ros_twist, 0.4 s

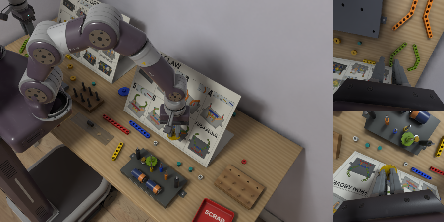R 294 -512 128, 0 0 -100, -59 81 0, 14. L 291 300 156, 0 0 -100, -1 100 0, 23. Base. Camera -215 -896 1029, 49 40 -78, 64 -77 0

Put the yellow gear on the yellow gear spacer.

right_twist: {linear: {x: -0.090, y: -0.001, z: 0.004}, angular: {x: 0.00, y: 0.00, z: 0.00}}
right_gripper: {position: 0.000}
left_twist: {linear: {x: 0.000, y: -0.001, z: 0.000}, angular: {x: 0.00, y: 0.00, z: 0.00}}
left_gripper: {position: 0.023}
cmd_vel: {linear: {x: 0.000, y: 0.000}, angular: {z: 0.000}}
